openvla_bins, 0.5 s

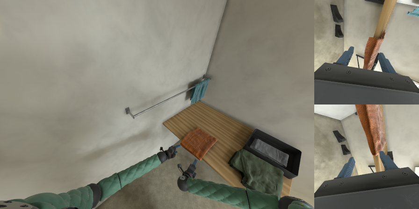R 307 503 877, 60 -18 78, 26 -88 -40, 74. L 193 420 987, 77 -6 64, 26 -88 -40, 73. Base. Head 9 37. Camera 1706, 0 -79 -61

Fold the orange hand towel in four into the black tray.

165 105 153 128 128 128 162 166 104 158 128 128 128 163 128 128 128 128 128
